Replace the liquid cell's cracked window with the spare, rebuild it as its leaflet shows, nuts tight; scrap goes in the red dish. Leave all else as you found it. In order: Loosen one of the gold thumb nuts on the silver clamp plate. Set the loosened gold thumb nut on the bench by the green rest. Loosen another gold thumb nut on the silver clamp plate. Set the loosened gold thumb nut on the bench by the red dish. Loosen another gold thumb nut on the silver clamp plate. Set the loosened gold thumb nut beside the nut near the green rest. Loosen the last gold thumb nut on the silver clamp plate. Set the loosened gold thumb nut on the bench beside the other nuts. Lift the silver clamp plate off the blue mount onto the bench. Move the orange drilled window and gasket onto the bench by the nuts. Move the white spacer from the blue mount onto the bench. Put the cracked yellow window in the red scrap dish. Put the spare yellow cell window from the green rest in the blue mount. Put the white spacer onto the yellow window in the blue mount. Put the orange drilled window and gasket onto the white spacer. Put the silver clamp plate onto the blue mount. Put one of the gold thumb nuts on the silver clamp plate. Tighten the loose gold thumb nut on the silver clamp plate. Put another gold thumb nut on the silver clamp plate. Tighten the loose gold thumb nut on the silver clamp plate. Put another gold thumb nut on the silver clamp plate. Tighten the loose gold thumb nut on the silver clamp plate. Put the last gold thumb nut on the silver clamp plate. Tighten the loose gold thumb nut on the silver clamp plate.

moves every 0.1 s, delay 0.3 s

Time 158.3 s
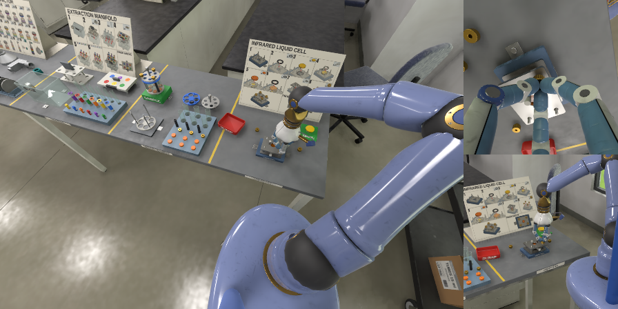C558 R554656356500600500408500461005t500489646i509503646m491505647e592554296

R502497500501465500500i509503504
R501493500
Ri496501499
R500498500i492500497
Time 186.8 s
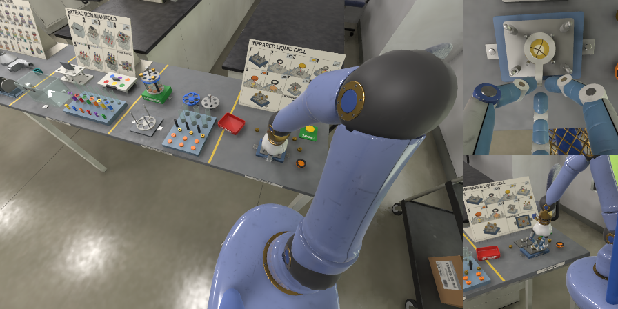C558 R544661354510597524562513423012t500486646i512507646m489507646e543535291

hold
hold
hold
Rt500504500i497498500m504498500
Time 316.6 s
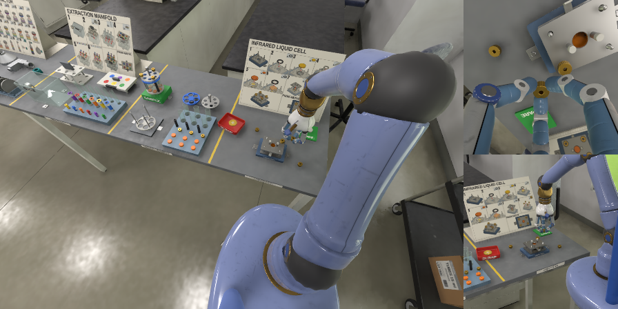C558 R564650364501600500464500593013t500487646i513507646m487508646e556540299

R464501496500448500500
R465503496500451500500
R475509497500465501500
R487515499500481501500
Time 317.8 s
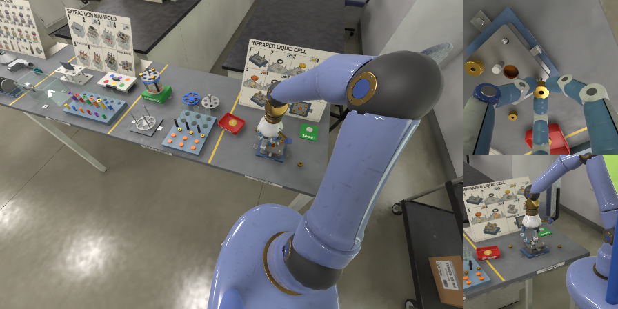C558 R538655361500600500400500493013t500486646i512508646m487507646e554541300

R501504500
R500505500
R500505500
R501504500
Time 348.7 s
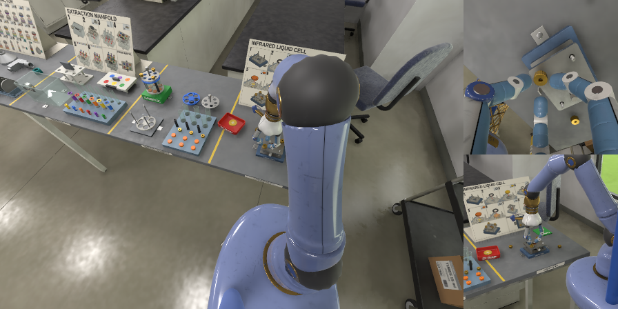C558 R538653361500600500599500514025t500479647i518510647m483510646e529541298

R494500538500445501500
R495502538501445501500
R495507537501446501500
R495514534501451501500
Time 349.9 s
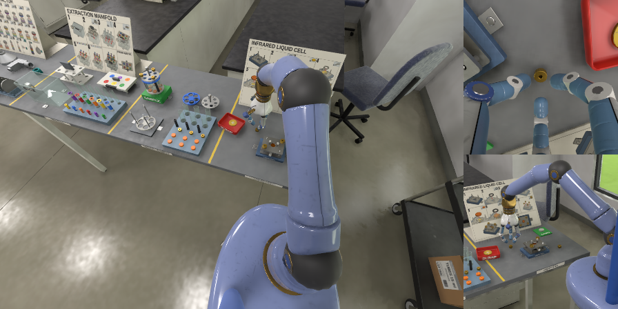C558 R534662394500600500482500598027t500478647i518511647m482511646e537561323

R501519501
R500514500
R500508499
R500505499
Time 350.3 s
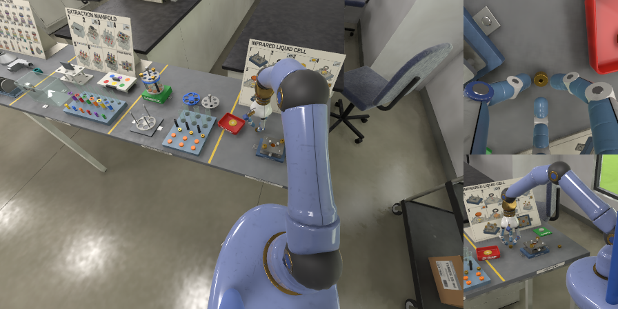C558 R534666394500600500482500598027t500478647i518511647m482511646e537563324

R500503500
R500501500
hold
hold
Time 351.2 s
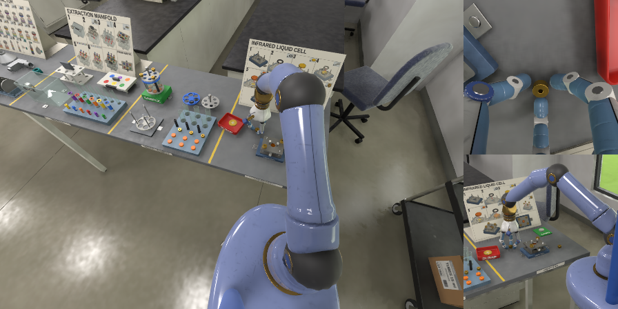C558 R534671394500600500482500598026t500479647i518510647m482511646e537565326

Rt500502499i498499499m501499500
Rt500505497i493496496m506497497
Rt500509494i488492492m511494493
Rt500512494i486491491m514492492
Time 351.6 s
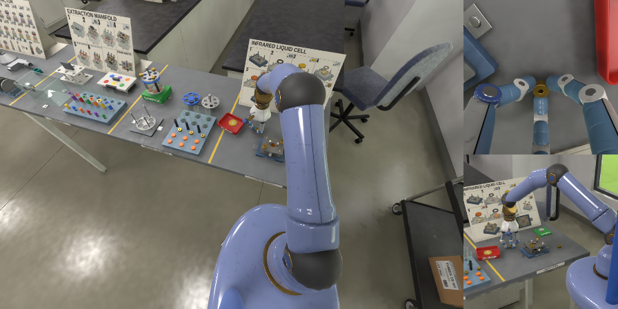C558 R534670394500600500482500598015t500485648i513508648m486508647e537565326

hold
Rm512493493
hold
hold
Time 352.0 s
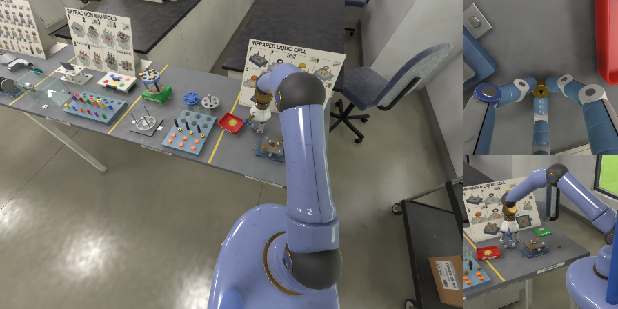C558 R534671394500600500482500598013t500486647i512508647m487508646e537565326

R500492500
R500482500
R500467500
R501456499500497500500
R504460492500481500500
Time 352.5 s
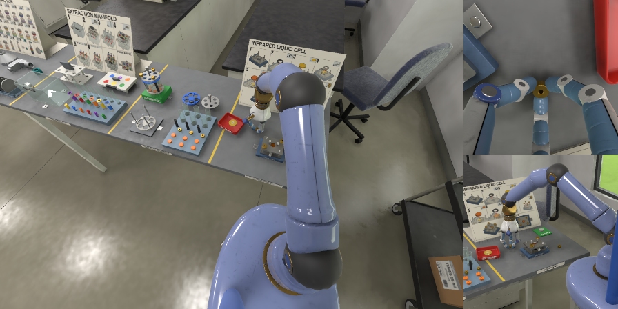C558 R534669394500600500482500598013t500486647i512508646m487507646e537564325

R506472484500464501500
R508486479500455501500
R509496478500451500500
R509499477500449500500e512487486
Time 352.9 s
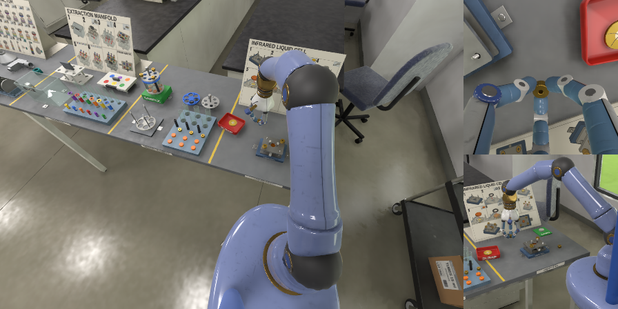C558 R535653393500600500470500595013t500486647i512508646m487507646e539556319

R509500477500449500500
R509500477500449500500
R509502478500452500500
R506509484500466500500
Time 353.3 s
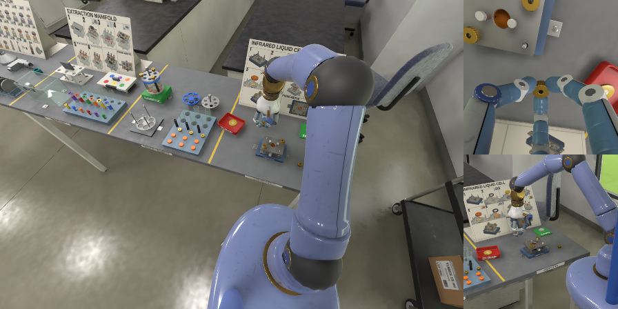C558 R539650383500600501414499551013t500486647i512508646m487507646e545549312

R503515491499480500500
R501511497499491500500
R501504499
Ri488490492
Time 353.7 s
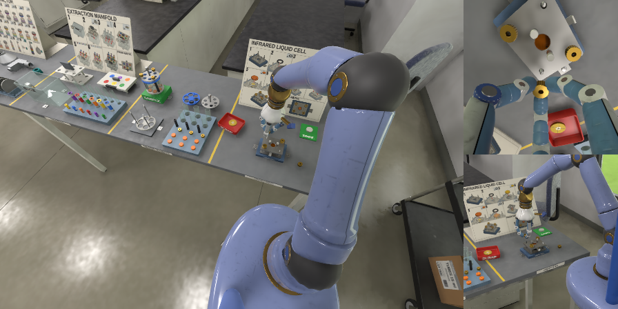C558 R542652374500600501401500485013t500486647i512508646m487507646e551545307

hold
hold
R500501500
R501502500
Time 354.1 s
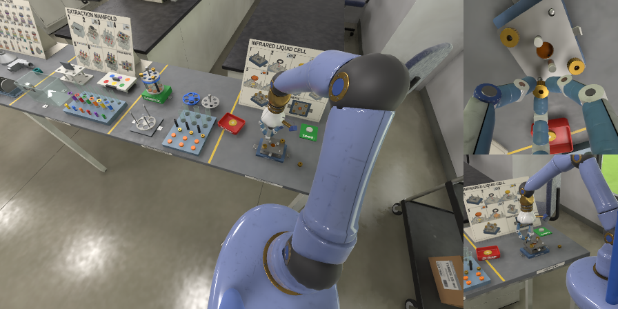C558 R542655373500600500403500477013t500486647i512508646m487507646e552546308

R501503500
R501504500
R500505500
R500505500
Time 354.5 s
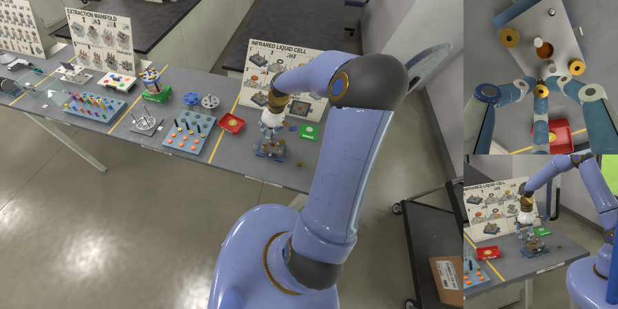C558 R542655373500600500403500478013t500486647i513507647m488507646e552546308

R500504500
R500504499
hold
hold
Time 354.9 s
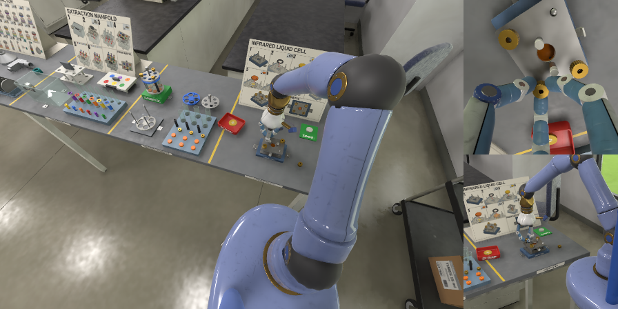C558 R543657373500600500403500478013t500486647i513507646m488507646e552547309

R501500499
hold
R501500499500503500500
R501500499500518500500
R501501499499534499500
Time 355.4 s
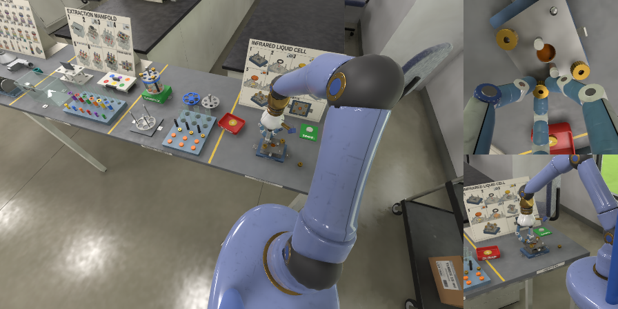C558 R542658373500600500403500478013t500486647i512507646m487507646e552547309

R501500498499540499500
R501500498500541500500
R501500498500542500500
R501500498499539500500
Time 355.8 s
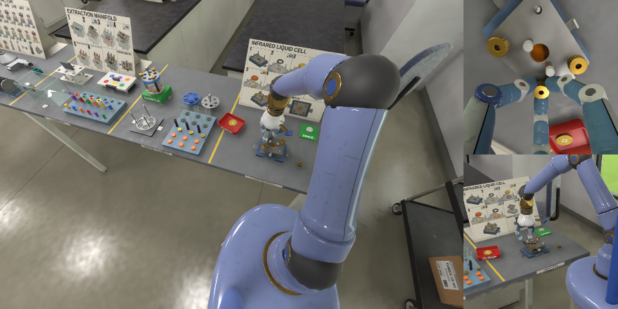C558 R542659373500600500400500504013t500486647i512507646m487508646e550547309

R500500499499524500500i487491492m512491493
hold
R501500499500502500500
hold
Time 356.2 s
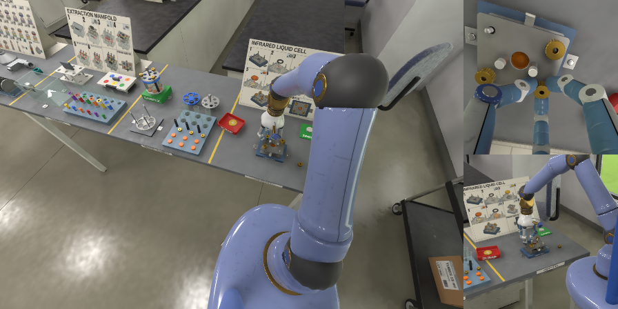C558 R543659373500600500420500560013t500487646i513508646m487509646e546546309

Rt500507497i490493495m510493495
Rt500502499i496498499m503498499
Rt500499500i501500500m499500500
R500500499t500499500i501500500m499500500
R500500499t500498500i502500500m498500500
Rt500497500i502501500m498501500
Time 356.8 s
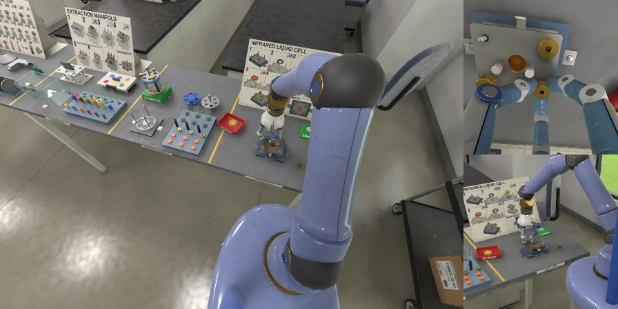C558 R543658373500600500425500566015t500486647i513509647m486509647e545547309

Rt500496500i504502499m497502499
Ri502501499
Rt500497500
Ri501500500m500500501
hold
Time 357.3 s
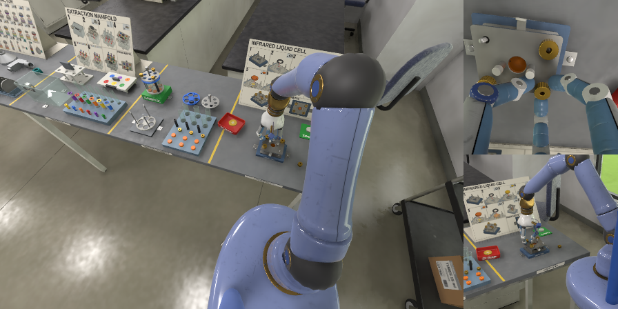C558 R543659373500600500425500566022t500482647i516510647m483510646e545546309

R500497500t500499500
R500494500
R500489500
R500486501
R500490501
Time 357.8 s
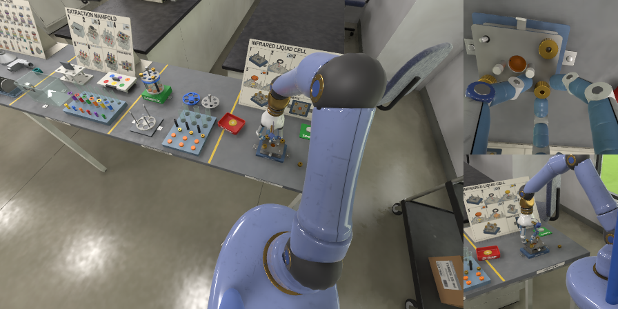C558 R542658373500600500425500566025t500480647i518510646m482511647e545546309

hold
hold
hold
R500500500500477500500t500505500i496497500m505497500
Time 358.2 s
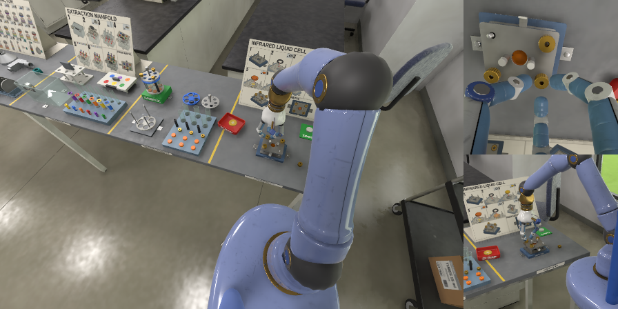C558 R542653373500600500425500566025t500480647i518510646m483511647e545545307

R500500500500453500500i492495500
R500500500501446500500t500505500i496498500m505497500
R500501499501446500500t500505500i495498500m505496500
R500501499500445500500t500505500i497498500
R500500500500445501500t500508496i489494494m511493493
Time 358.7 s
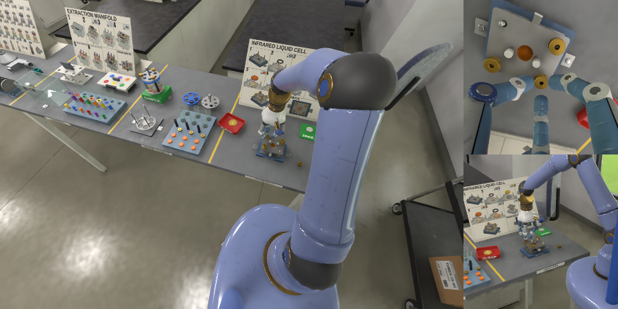C558 R543653373500600500407500536018t500483647i515508647m485509647e548545307

R500500500500445501500t500502500i498499500m502499499
R500500500500446500500
R500500500500446500500e511502501
R500500500501449501500
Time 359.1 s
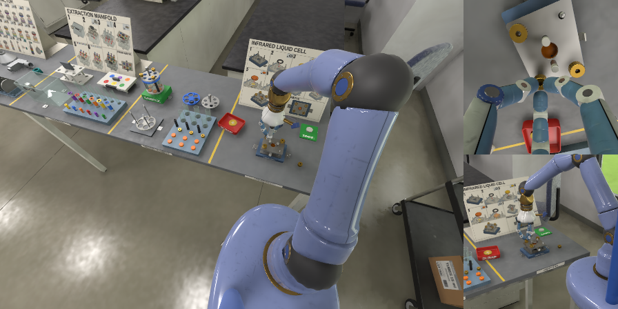C558 R543654373500600500411500455004t500490646i509505646m491505646e554546307

R500500500501469501500
R500500499500490500500
hold
R500500500500500500500
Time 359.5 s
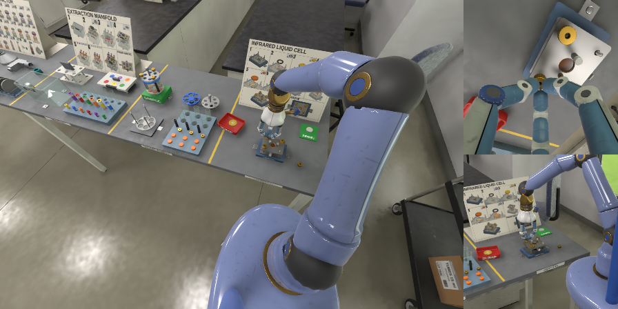C558 R543654373500600500472500404005t500489647i509505647m491505646e560547308

hold
R500500500
R499505500
R499509500500504501500
R500506500500525500500
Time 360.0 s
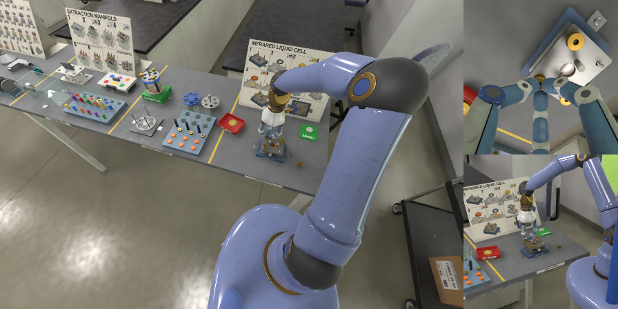C558 R543654373500600500481500402005t500489647i509505647m491505646e560547308

R501505500499547500500m498500501
R501505500499556500500
R501505500499558499500m498501502
R501505500499559499500
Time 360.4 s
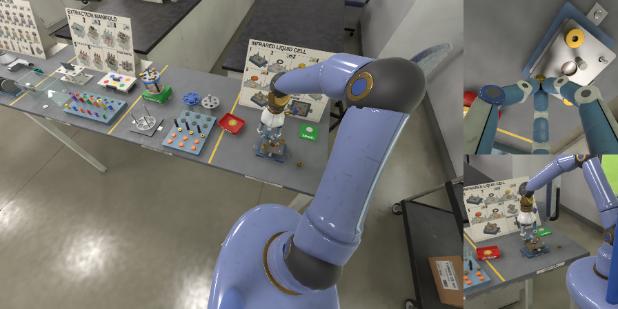C558 R542656374500600500466500406005t500490647i509505647m492505645e559548309

R501505499499559499500
R502505499499559500500m497501503
R502505499498558500500
R501505499498558500500i500499500
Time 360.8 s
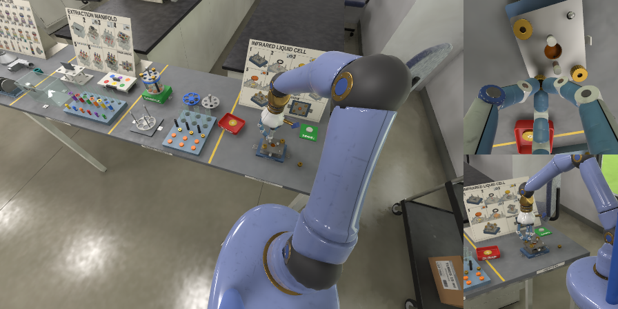C558 R542656374500600501406500465005t500490646i509505647m492505645e553546308

R501505499498559499500m496500503
R501505498498559499500
R501506498499559500500m495500503
R501506498499558500500i499499499
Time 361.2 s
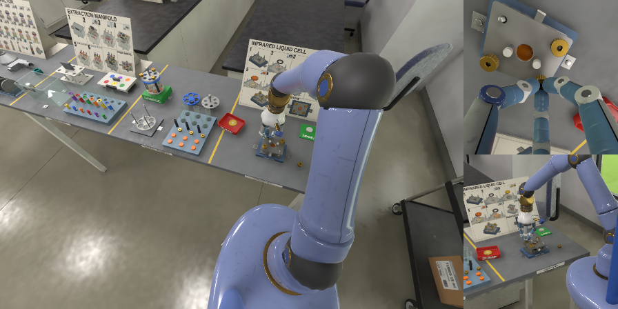C558 R542655374499600501414499550005t500490647i510506647m493505646e546545308

R500506498498558500500m494500503e481504502
R500506499498559500500
R500505499499559500500i498499499m493501504
R500505499499558500500m492501504
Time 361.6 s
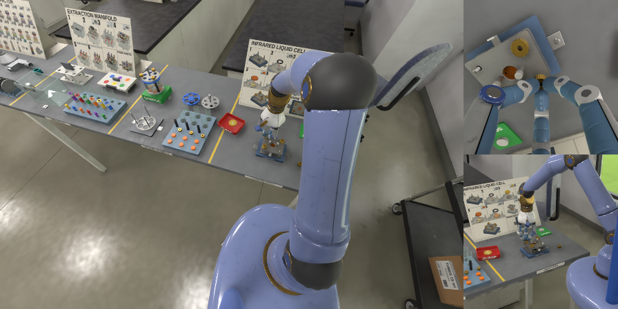C558 R542655374500600501485499599005t500490647i510506647m493505646e540545308

R499505499499558500500
R499505499499559500500i498500499
R499505499499559500500m491502505
R499505499500558500500i499500500m491503505
